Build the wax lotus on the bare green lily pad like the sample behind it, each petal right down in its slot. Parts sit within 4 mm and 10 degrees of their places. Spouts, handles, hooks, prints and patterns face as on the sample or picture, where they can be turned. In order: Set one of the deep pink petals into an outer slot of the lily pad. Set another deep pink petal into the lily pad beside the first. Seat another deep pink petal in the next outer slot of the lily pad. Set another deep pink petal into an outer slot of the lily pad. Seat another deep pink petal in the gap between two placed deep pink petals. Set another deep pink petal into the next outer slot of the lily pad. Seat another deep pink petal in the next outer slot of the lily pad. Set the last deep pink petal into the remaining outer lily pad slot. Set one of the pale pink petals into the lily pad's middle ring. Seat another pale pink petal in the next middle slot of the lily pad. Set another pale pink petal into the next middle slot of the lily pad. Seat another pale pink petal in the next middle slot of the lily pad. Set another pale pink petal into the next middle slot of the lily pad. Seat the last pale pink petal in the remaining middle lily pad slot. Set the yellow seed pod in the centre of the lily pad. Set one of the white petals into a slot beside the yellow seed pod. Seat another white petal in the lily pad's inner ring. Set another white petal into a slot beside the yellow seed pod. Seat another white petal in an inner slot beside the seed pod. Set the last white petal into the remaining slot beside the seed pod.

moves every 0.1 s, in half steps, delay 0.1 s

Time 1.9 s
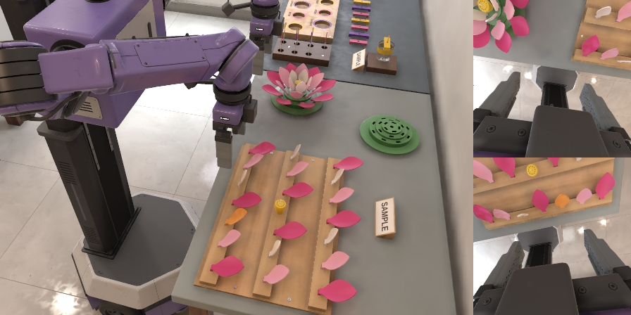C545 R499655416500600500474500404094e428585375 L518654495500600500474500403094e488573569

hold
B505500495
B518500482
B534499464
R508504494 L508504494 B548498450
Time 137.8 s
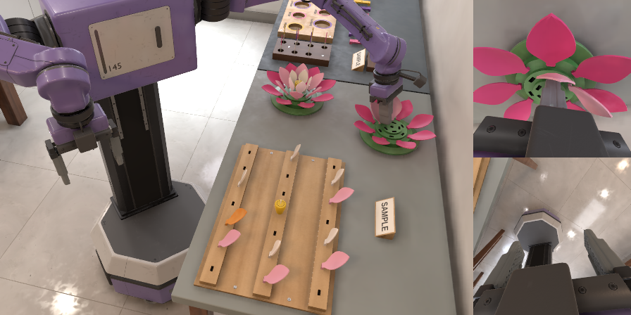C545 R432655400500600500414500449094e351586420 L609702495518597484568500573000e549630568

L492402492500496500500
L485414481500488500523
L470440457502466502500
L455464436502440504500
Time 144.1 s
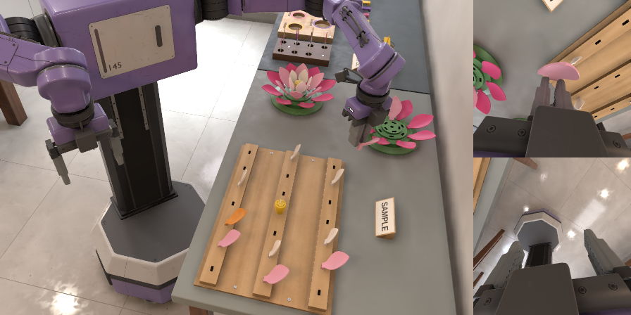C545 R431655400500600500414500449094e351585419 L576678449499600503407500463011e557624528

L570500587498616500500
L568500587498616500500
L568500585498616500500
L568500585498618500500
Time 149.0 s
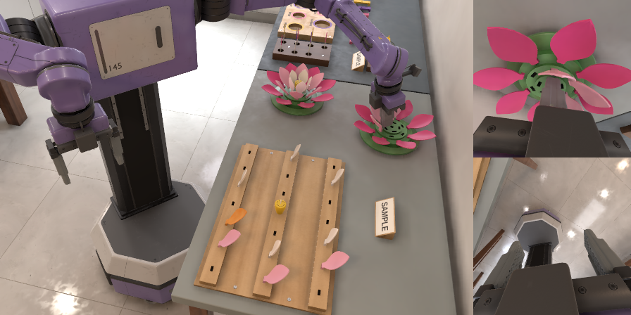C545 R432655400500600500414500449094e351586420 L608699490523597507471500596000e554631557

L500506500
L500514502
L500518502
L500520502
L500520502
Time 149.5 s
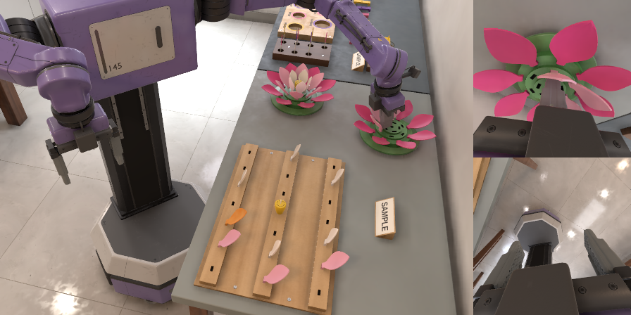C545 R432655400500600500414500449094e351586420 L608701490523597507471500596000e554632557

L500520502
hold
L500512502
hold
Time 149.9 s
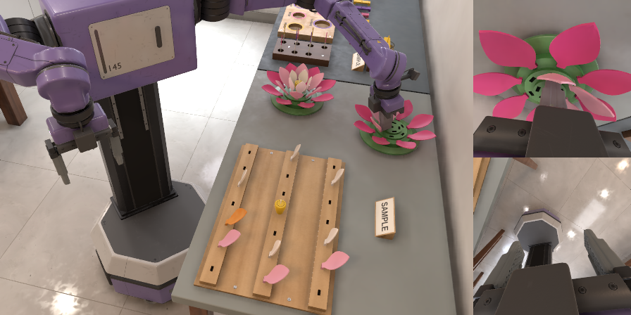C545 R431655400500600500414500449094e351586420 L608703490524597506471501596000e554632557

hold
L500498502
L500480502
L500442502
L496406500
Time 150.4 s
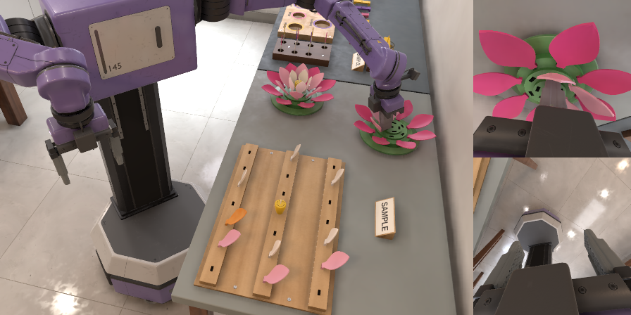C545 R432655400500600500414500449094e351586420 L608702490523597507471500596000e554632557

L482384493500494500500
L461386484500486500523
L424410466500466502500
L390438451500444504500
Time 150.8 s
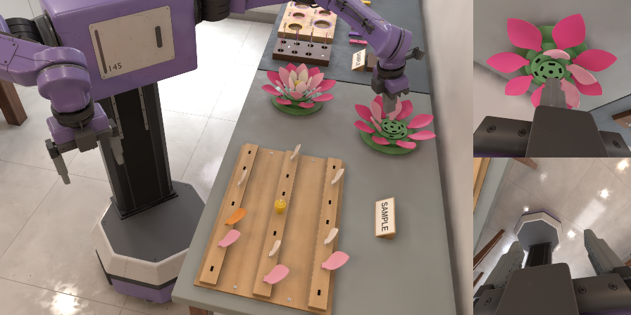C545 R431655400500600500414500449094e351586420 L606685489523597507468501595000e553629559

L365466439498416506500
L353484437498396508500e517494447
L349494435496384508500e515494441
L349500435494382506500
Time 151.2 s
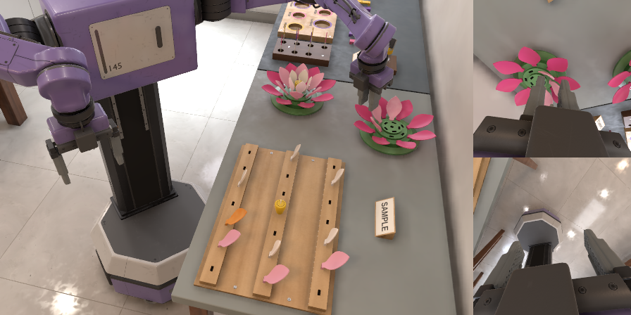C545 R432655400500600500414500449094e351586420 L585676480516598514431501573023e555627553

L349502433494380504500
L347502433494380504500
L347502431492378504500e505482438
L349500431492380502500e503480438
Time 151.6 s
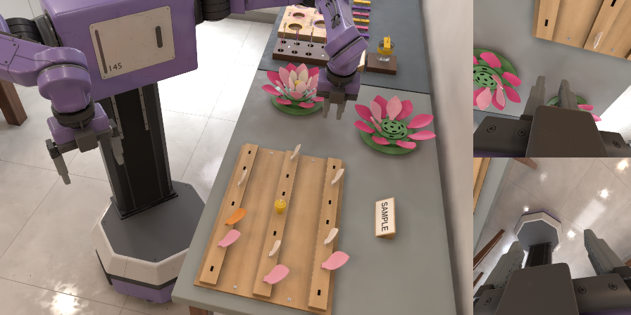C545 R432655400500600500414500449094e351586420 L559676468503599516401501511023e557625543

L349502431492380500500e501482436
L351500429492380500500e497476428
L351502429492378498500e494472424
L353500429494380496500e486466411
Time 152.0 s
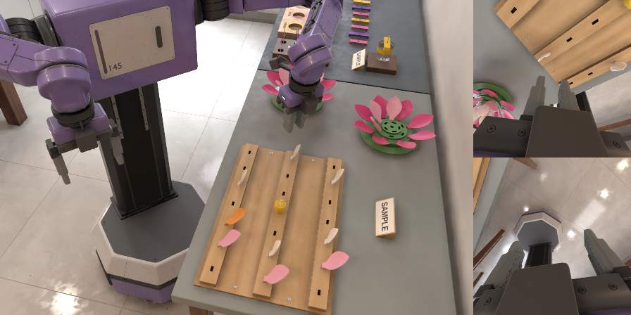C545 R432655400500600500414500449094e351586420 L533676457494599510418501443023e557621532

L351502429496388496500e477462397
L353502431496402496500e467458390
L363504435496426498500e459462392
L381506444498450500500e457472402
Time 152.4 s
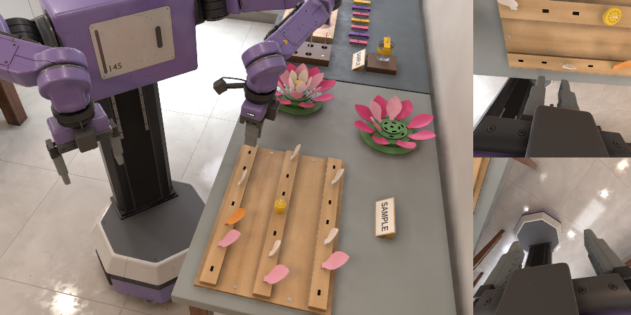C545 R432655400500600500414500449094e351586420 L508676444493600503472501404023e554615515

L412510458498474500500
L443512473
L471512487498496502500
hold
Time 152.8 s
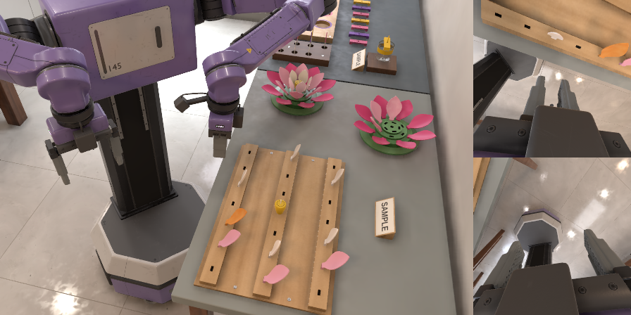C545 R431655400500600500414500449094e351586420 L491677436495600501494501400023e547611501

hold
hold
hold
B504500497
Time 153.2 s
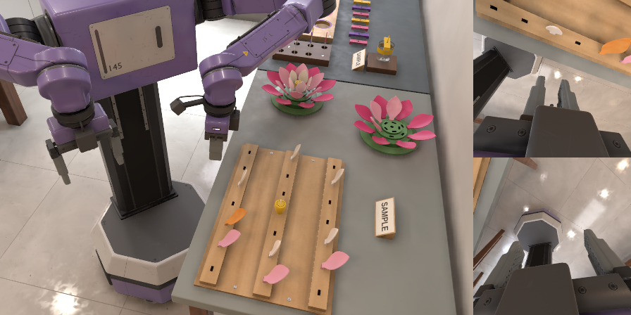C545 R432655400500600500414500449094e351586420 L490678436493600500495500400023e546611500

B515500489
B531499477
L502504494 B546498464
R503506488 B555498457
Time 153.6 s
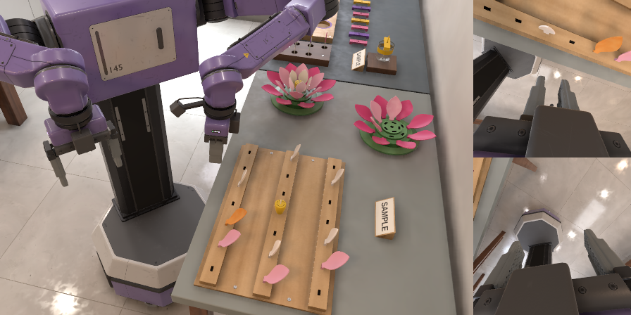C545 R431654397500600499413500451094e352586417 L490678430493600500492499400023e549611492

L498504492 B558498457
B554498460
B544498467
B528499479
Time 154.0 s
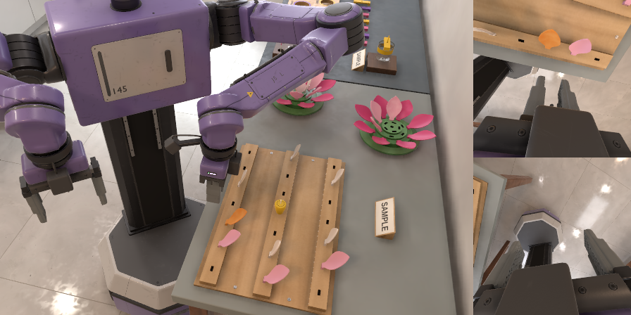C545 R428655374500600500408500461094e351586406 L490679401493600501480500402023e555611457

B512499492
L502496508
hold
hold
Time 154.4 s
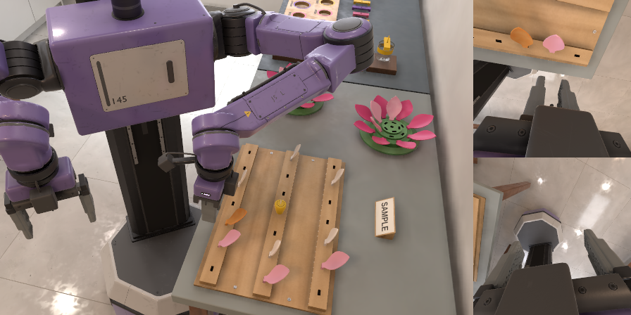C545 R425655368500600500406500465094e350586402 L489679392493600502476500403023e556611445

hold
hold
hold
hold
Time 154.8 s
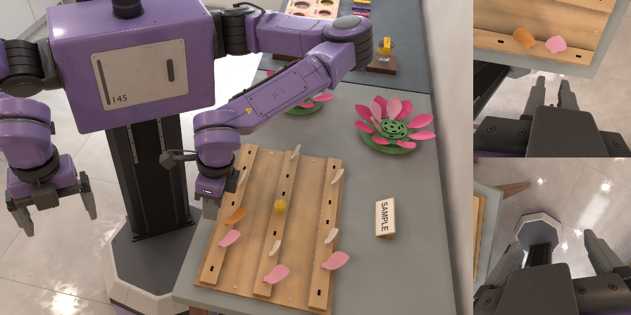C545 R426655368500600500406500465094e350586402 L489678393493600502477500403023e556611446

hold
hold
hold
L500510500
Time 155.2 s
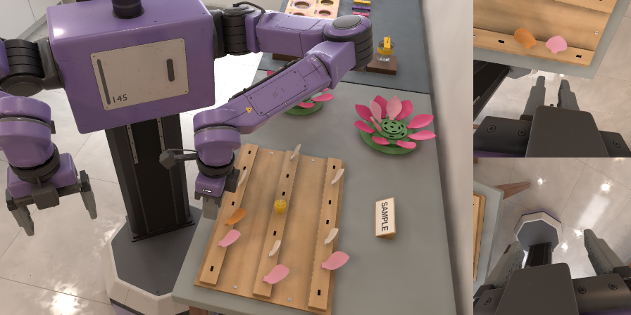C545 R426655369500600500406500465094e350586402 L489678393493600501477500403023e556611446

L500524500
L500546500
L498560500e500532490
L498558500
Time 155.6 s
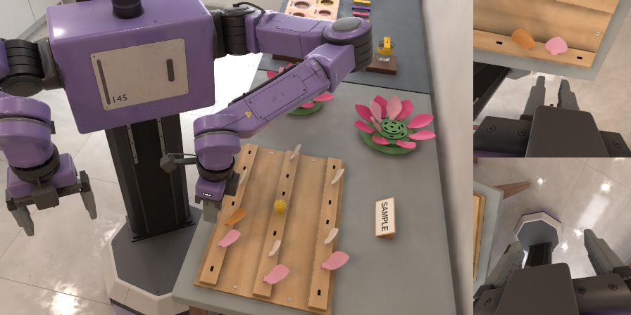C545 R426655369500600500406500465094e350586402 L489682393493600501477500403023e556612445

L500544500
L500522500
hold
hold
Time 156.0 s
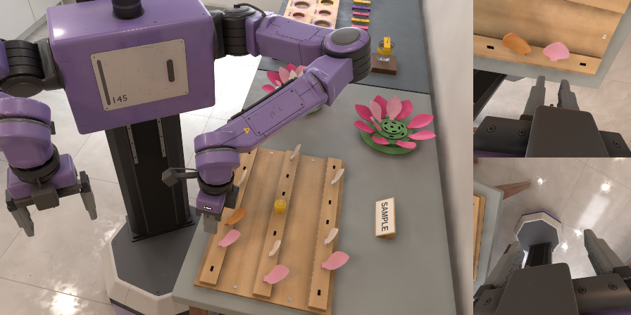C545 R426655369500600500406500465094e350586402 L489690393494600502477500403023e556617444

hold
hold
L502516500
L502534500
L502556502e498530492
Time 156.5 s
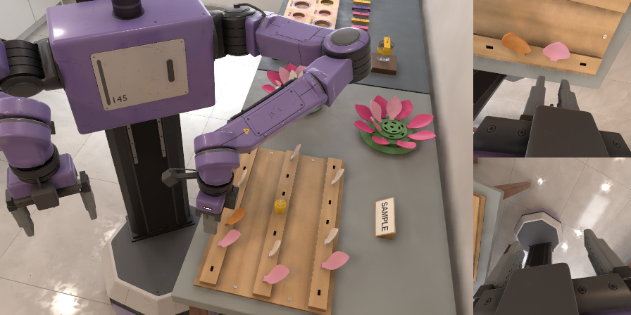C545 R426655369500600500406500465094e350586402 L489691393493600501477500403023e556617444

L500566500e500542492
L500566502
L500558500
L500542500
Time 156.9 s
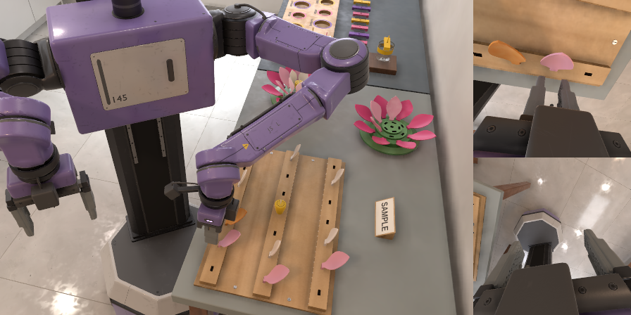C545 R426655369500600500406500465094e350586402 L489701393493600502477500403023e556623443

L500526500
hold
L500504500
hold
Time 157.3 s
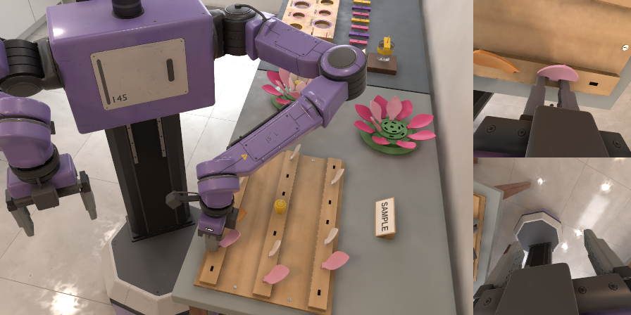C545 R426655369500600500406500465094e350586402 L489707393494600502477500403023e556626442

L500500500500500500484
hold
hold
hold
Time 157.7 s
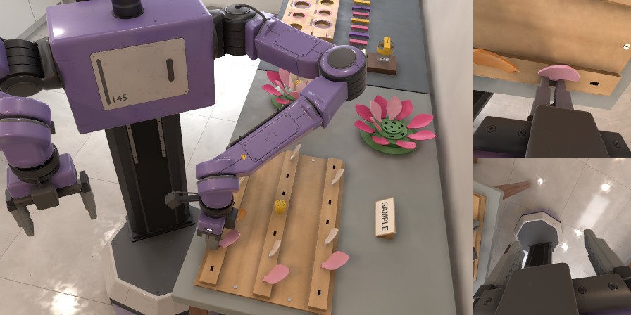C545 R425655369500600500406500465094e350586402 L489707393493600502477500403011e555626442

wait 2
L502490500500500500504
L502476500
L502450500e506476508
L502428500e507466512
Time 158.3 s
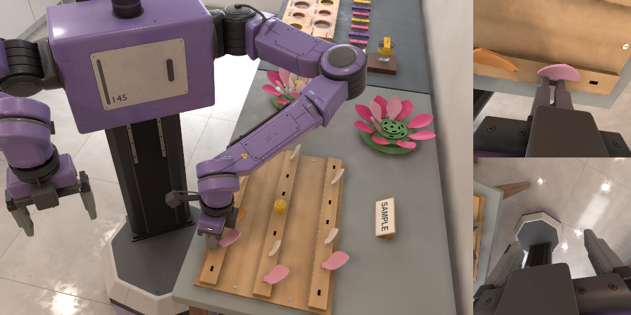C545 R426655369500600500406500465094e350586402 L489706393493600502477500403011e556625442

L502404500e505452514
L508390504500502500500e509446522
L535396516500508498500e524450543
L571414531500516498500e543468570
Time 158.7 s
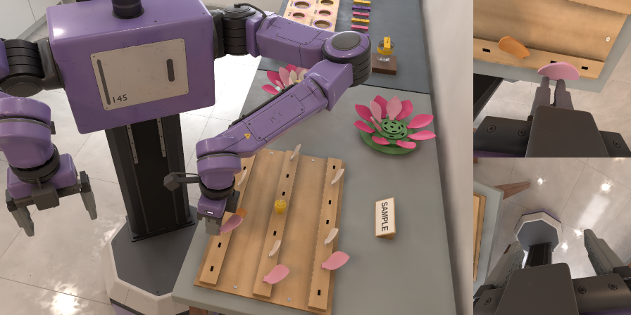C545 R426655369500600500406500465094e350586402 L490691393493600501477499403011e557617445

L610446549500532498500e561494599
L633468561500548498500e566512619
L645488567500566496500e562528629
L647496571500578496500e550538633
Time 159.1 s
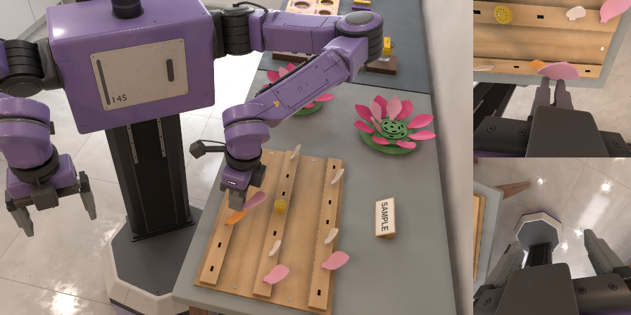C545 R426655369500600500406500465094e350586402 L505679400494600501461499408011e566615460

L647500573500586494500e539544638
L646502577500588496500e525546639
L644504581498590496500
L642504585498590496500
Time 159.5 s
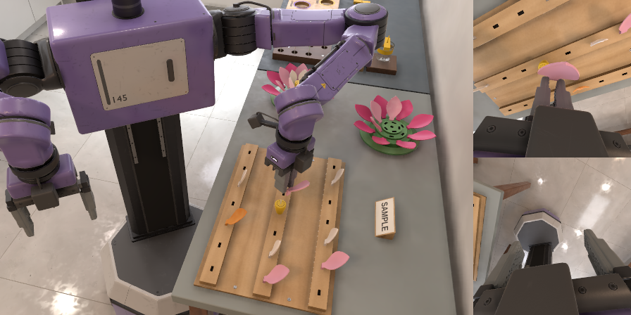C545 R426655369500600500406500465094e350586402 L531678412497600502423499437011e574622484

L638502591498590496500
L634502595498588496500
L629502598498580496500
L627502602498568498500
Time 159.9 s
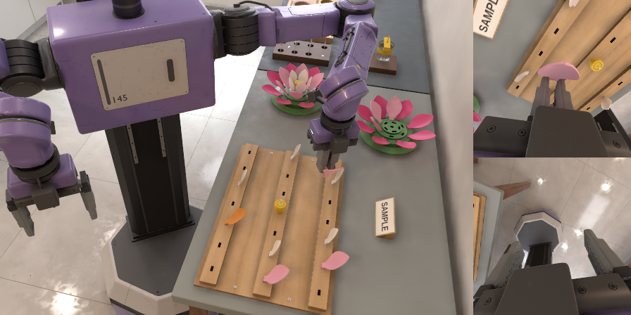C545 R426655369500600500406500465094e350586402 L555678427499600501401499485011e573628509

L625502608500550498500
L621502614500534498500
L616502618502520498500
L612502620
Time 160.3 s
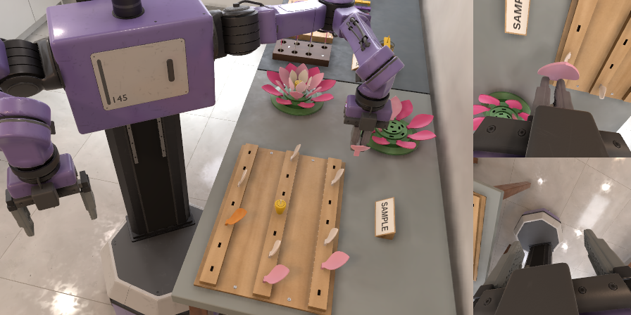C545 R426655369500600500406500465094e350586402 L576678445500600499402500519011e565634528

L610502623
L608504625
L606508627
L598516623
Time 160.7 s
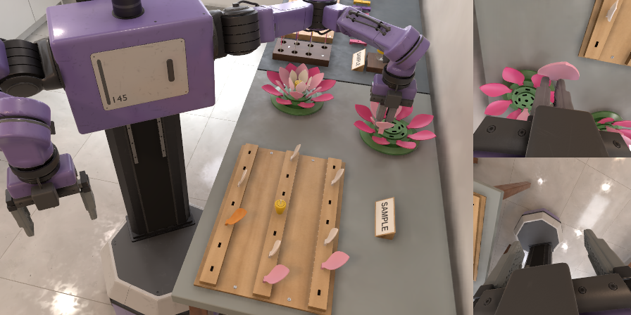C545 R426655369500600500406500465094e350586402 L595678465500600500403500523011e557639538

L579536602
L558556577
L534580544
L517592521
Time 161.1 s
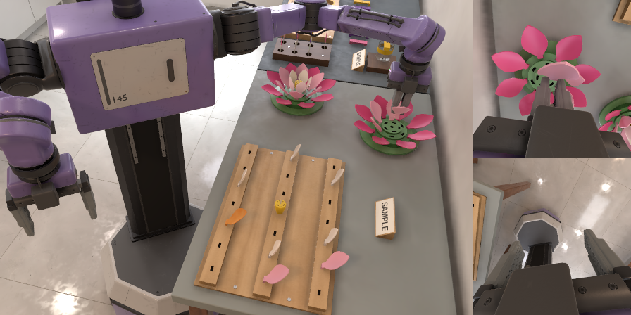C545 R426655369500600500406500465094e350586402 L610683484499600500403500523011e552644542

L504582506e488534499
L500560502
L500532500
L500514500
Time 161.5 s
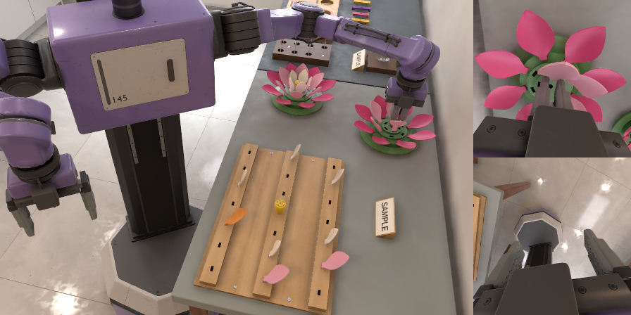C545 R426655369500600500406500465094e350586402 L612697486500600500403500523011e550649542

hold
hold
hold
L500506500
L498510500
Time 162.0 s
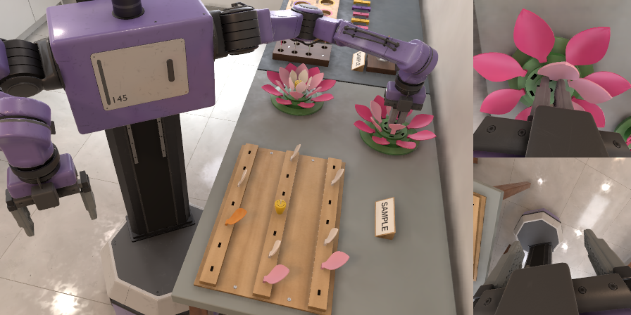C545 R426655369500600500406500465094e350586402 L612699486500600500403500523011e550650542

L498514500
L500514500
L500516500
L500518500
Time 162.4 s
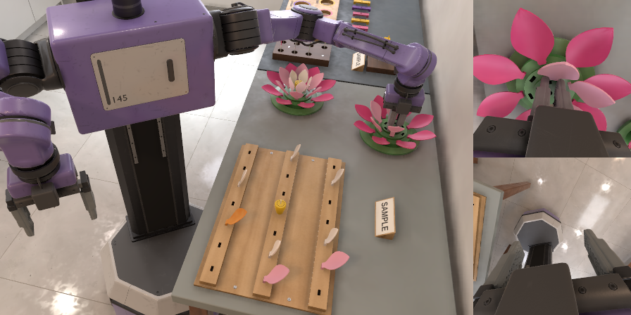C545 R426655369500600500406500465094e350586402 L612702486500600500403500523011e550650542

hold
hold
hold
L500504500500500500510
L500504500500500500506
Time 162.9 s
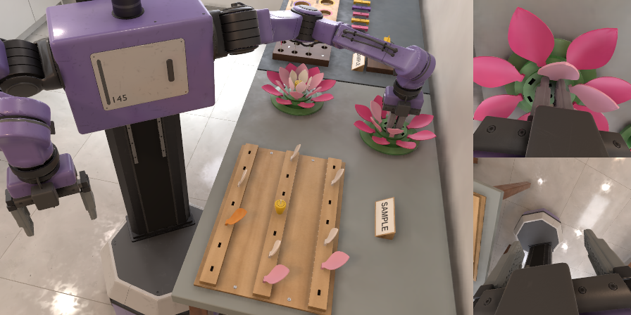C545 R426655369500600500406500465094e350586402 L612703486500600500403500523011e549651542

hold
hold
L502502500
L502492500510500498500
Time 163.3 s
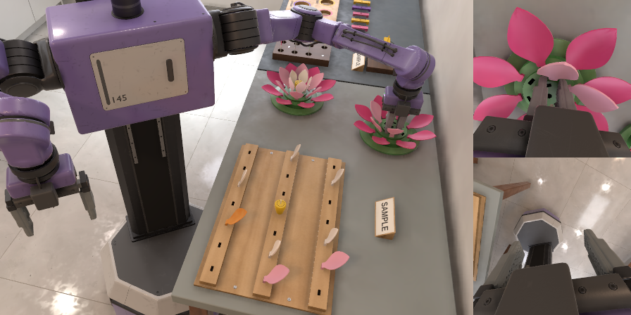C545 R425655369500600500406500465094e350586402 L612703486500600500403500523017e549651542

L500482500520500495500
L500476498534500492500
L498480498539500490500
L500488498530500491500
